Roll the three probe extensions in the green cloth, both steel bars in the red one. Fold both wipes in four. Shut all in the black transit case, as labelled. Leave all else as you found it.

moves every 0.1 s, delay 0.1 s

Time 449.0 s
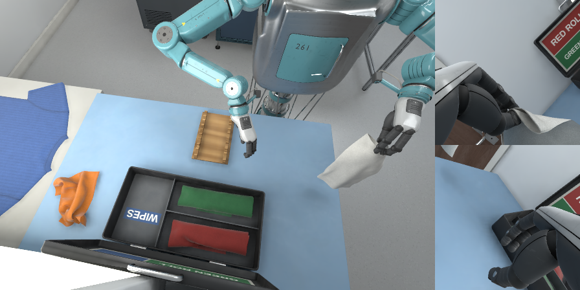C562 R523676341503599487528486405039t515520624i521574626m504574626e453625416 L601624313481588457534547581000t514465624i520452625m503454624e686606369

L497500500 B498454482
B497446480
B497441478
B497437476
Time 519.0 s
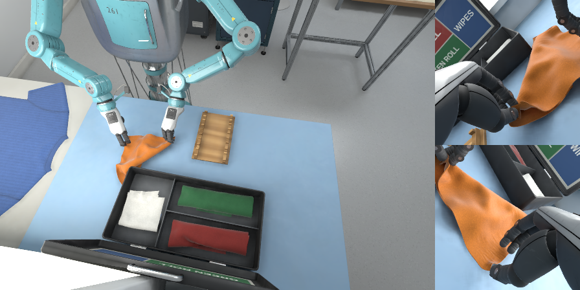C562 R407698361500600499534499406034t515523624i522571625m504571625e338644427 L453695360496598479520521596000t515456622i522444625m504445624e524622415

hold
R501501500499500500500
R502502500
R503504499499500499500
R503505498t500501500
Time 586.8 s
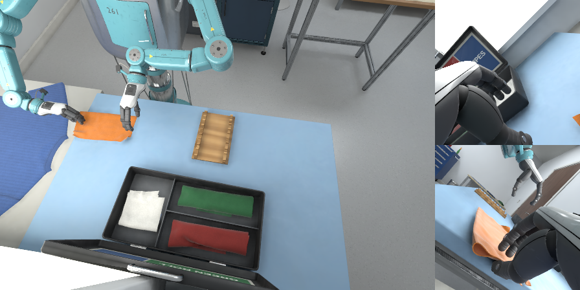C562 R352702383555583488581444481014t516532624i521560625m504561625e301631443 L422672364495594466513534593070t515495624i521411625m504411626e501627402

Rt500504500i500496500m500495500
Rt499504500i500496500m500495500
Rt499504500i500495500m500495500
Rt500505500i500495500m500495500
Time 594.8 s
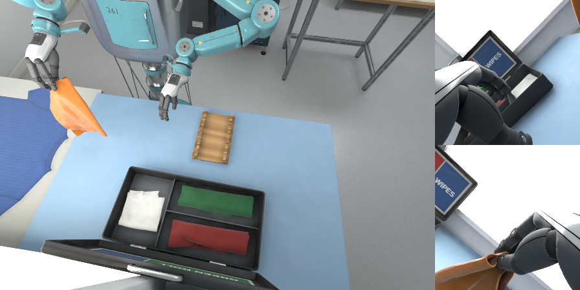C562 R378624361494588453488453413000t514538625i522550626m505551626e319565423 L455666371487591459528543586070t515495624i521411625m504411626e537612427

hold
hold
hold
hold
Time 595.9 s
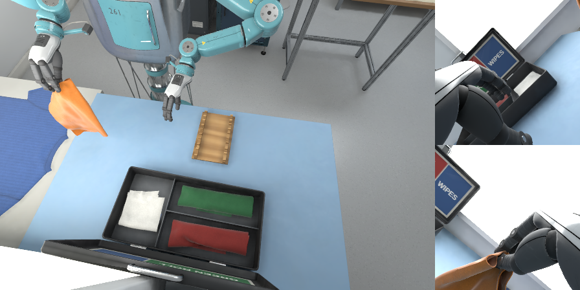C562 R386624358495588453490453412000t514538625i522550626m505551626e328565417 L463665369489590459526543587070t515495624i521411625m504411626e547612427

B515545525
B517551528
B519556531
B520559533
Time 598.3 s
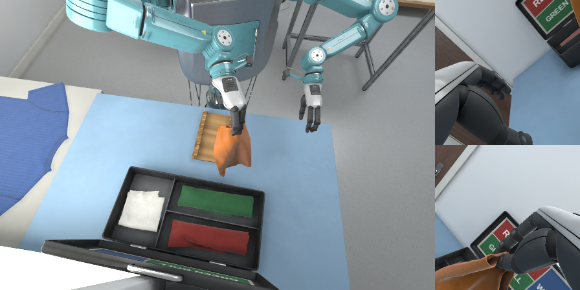C562 R511624326510588454518453414000t514538625i522550626m505551626e434565365 L580665361502590457497543590070t515495624i521411625m504411626e639612442

hold
hold
hold
hold
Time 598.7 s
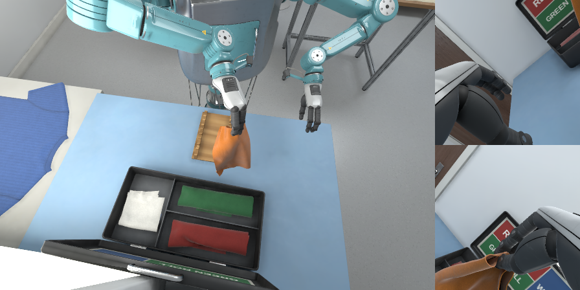C562 R511624326510588454518453414000t514538625i522550626m505551626e434565365 L581665361502590457497543590070t515495624i521411625m504411626e639612442

hold
hold
hold
hold
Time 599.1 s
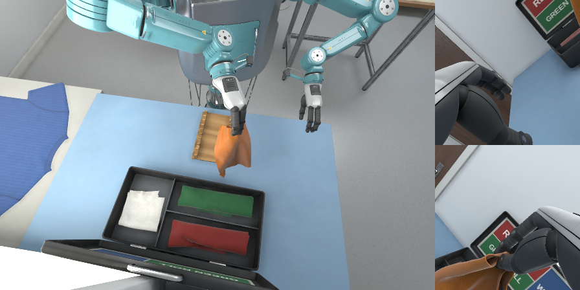C562 R511624326510588454518453414000t514538625i522550626m505551626e434565365 L581665361502590457497543590070t515495624i521411625m504411626e639612442

hold
hold
hold
hold
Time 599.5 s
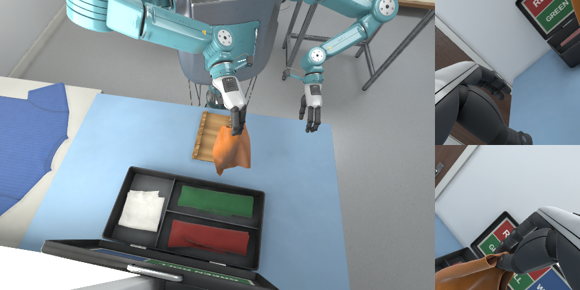C562 R511624326510588454518453414000t514538625i522550626m505551626e434565365 L581665361502590457497543590070t515495624i521411625m504411626e639612442

hold
hold
hold
hold
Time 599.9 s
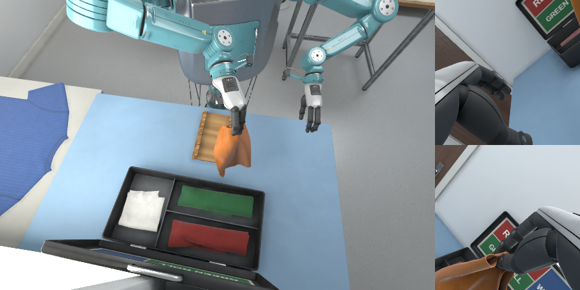C562 R511624326510588454518453414000t514538625i522550626m505551626e434565365 L581665361502590457497543590070t515495624i521411625m504411626e639612442

hold
hold
hold
hold
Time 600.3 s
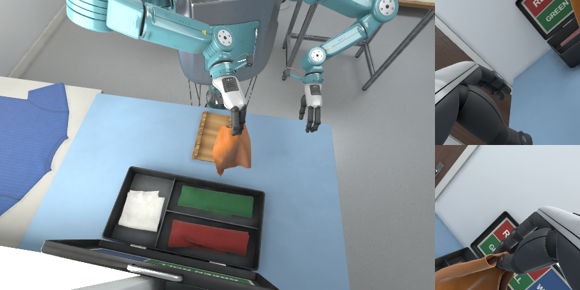C562 R511624326510588454518453414000t514538625i522550626m505551626e434565365 L581665361502590457497543590070t515495624i521411625m504411626e639612442

hold
hold
hold
hold
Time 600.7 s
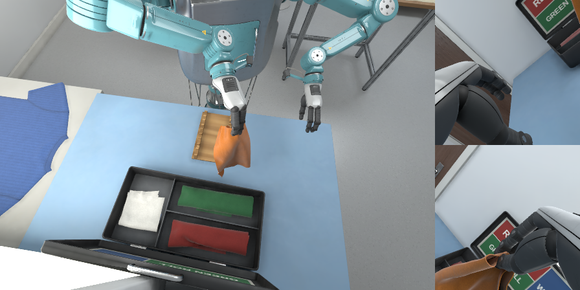C562 R511624326510588454518453414000t514538625i522550626m505551626e434565365 L581665361502590457497543590070t515495624i521411625m504411626e639612442

hold
hold
hold
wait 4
R497500499 L496500498500502500500
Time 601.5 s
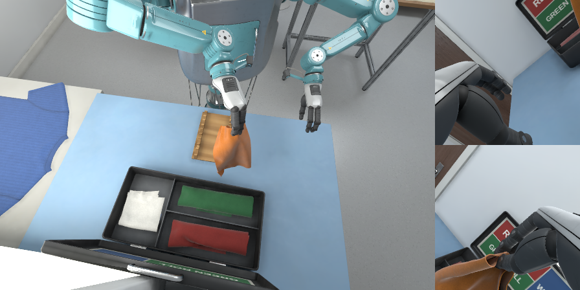C562 R511624326510588454518453414000t514538625i522550626m505551626e434565365 L581665361502590457497543590070t515495624i521411625m504411626e639612442

R492500498501501500500 L491499496500504500500
R487499497501502500500 L484498494501507500500
R483499496501503500500 L479498492501510500500
R480499495502504500500 L475498490501512500500
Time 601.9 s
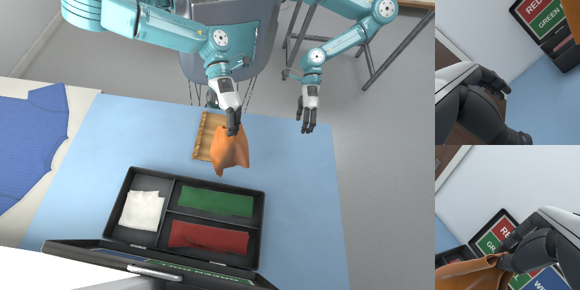C562 R506624325509589455516454413000t514538625i522550626m505551626e430565366 L574665359498591458506542591070t515495624i521411625m504411626e638613438

R477499494502504501500e483499506 L472497489501513500500
R476499494502504501500e482498507 L471497488501513500500
R476499494502505500500e481499507 L470497488501514500500
R476499494503505500500e481500508 L471497488501514500500
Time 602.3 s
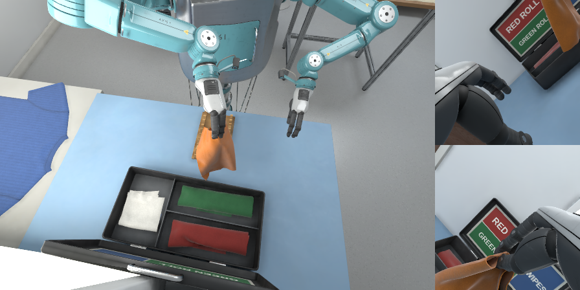C562 R496623323506590457510457410000t514538625i522550626m505551626e422565368 L562664354490592461524540588070t515495624i521411625m504411626e635613430

R476499494502504501500e481501508 L471497488501514500500
R476499494502504501500e481501508 L471497489501513500500
R476499494502504500500e482501509 L470497488501513500500
R476499493502504500500 L470498488501514500500
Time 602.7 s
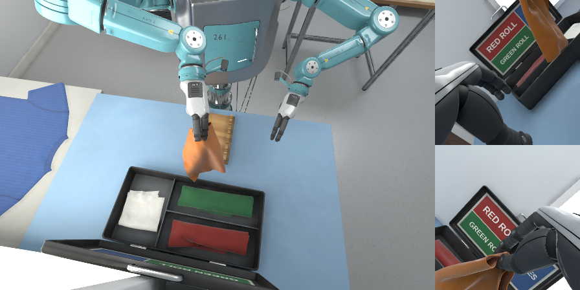C562 R485623320503592460505460409000t514538625i522550626m505551626e414566372 L549663349483592465541539582070t515495624i521411625m504411626e630611419

R476500493502504501500 L471498488501514500500
R476500492503505501500 L470498487501513499500e483488472
R477499492503504500500 L469499487501512499500e480488471
R477500492503503500500 L468500487501511500500e477491472
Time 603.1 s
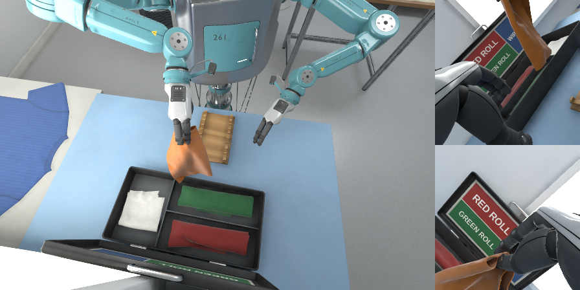C562 R475623317500593463499463407000t514538625i522550626m505551626e406567376 L535662344478593471557537573070t515495624i521411625m504411626e623607408

R476501492503503500500 L467501487500510500500e477491474
R476501491504504500500e484510509 L466501486500510500500e473490474
R477500491504504499500e483513508 L466502486500511500500
R477501491503503499500 L467502486500511499500
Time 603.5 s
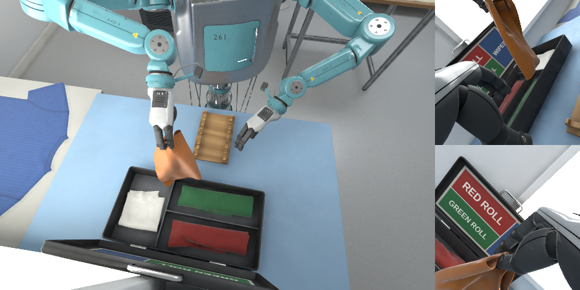C562 R465623314499595469494469405000t514538625i522550626m505551626e400571380 L520663338473593475568537563070t515495624i521411625m504411626e611603396

R477501491503503500500 L467502486500510499500
R477501490504503500500 L466502486501510500500
R477501490504503500500 L466502486501511500500
R476501490503503500500 L467502486500511500500
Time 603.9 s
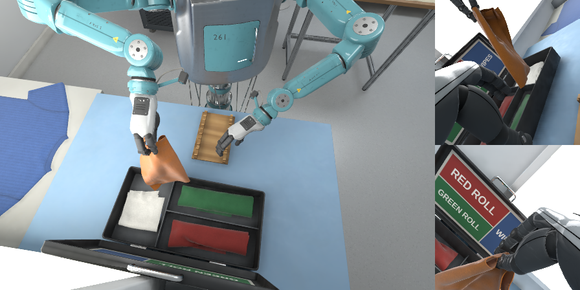C562 R455624310498597474490474404000t514538625i522550626m505551626e395574383 L506664332471594481578535552070t515495624i521411625m504411626e594595386

R476501491503504500500 L467502486500510499500
R477501491504504500500 L467502486500510499500
R478501490504503500500 L467501486500510500500e446493492
R479502491503502499500 L470501487500509500500e455505495
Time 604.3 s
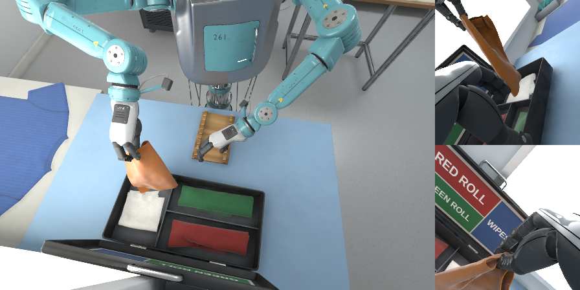C562 R445624306497598479485479403000t514538625i522550626m505551626e392576386 L491665327469594485585535539070t515495624i521411625m504411626e571589382

R482501493502502500500 L474501490500508500500e464510498
R487501495502502500500 L480502492500506500500e471511500
R491500496502502500500 L486501494500504500500e480510501
Le491506500
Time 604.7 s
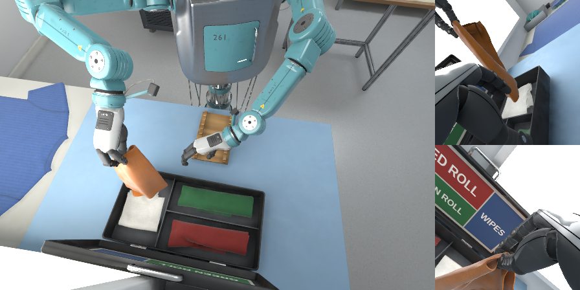C562 R438625304497598483482483403000t514538625i522550626m505551626e391577387 L482665323467594489589534531070t515495624i521411625m504411626e558593381

L499500499500501500500
L500500500
R500500500
hold
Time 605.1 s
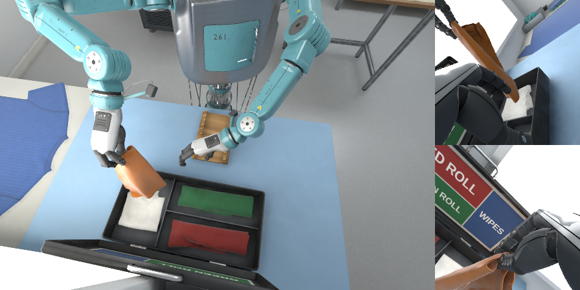C562 R438625304497598483482483403000t514538625i522550626m505551626e391577387 L482665323467594489589534530070t515495624i521411625m504411626e558593382

hold
hold
hold
hold
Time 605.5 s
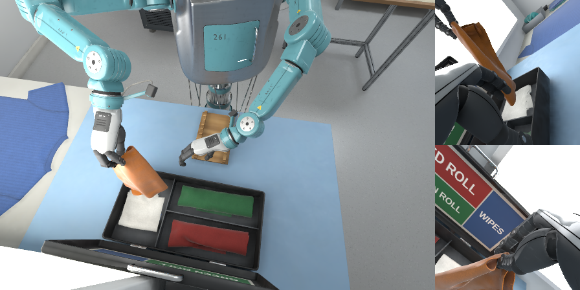C562 R438625304497598483482483403000t514538625i522550626m505551626e391577387 L482665323467594489589534530070t515495624i521411625m504411626e558593382

hold
hold
hold
hold
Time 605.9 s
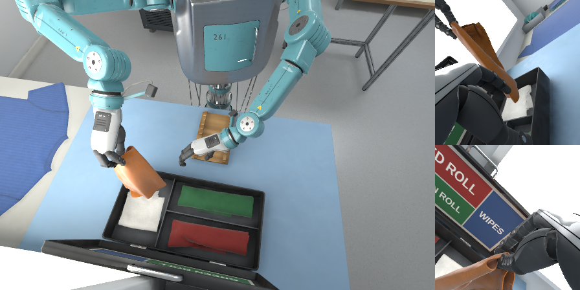C562 R438625304497598483482483403000t514538625i522550626m505551626e391577387 L482665323467594489589534530070t515495624i521411625m504411626e558593382

hold
hold
hold
hold
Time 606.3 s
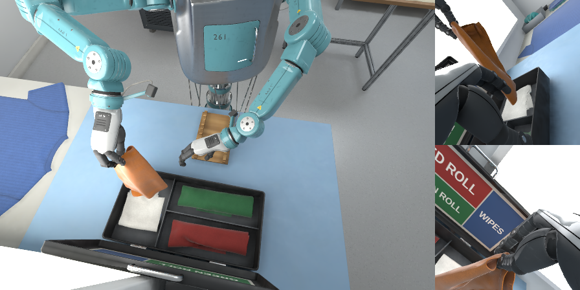C562 R438625304497598483482483403000t514538625i522550626m505551626e391577387 L482665323467594489589534530070t515495624i521411625m504411626e558593382

hold
hold
hold
hold
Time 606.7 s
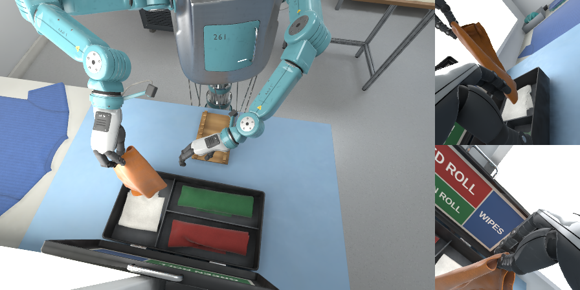C562 R438625304497598483482483403000t514538625i522550626m505551626e391577387 L482665323467594489589534530070t515495624i521411625m504411626e558593382

hold
hold
hold
R500501501 L501500499500499499500
R500503502500501500500 L503500499500497499500
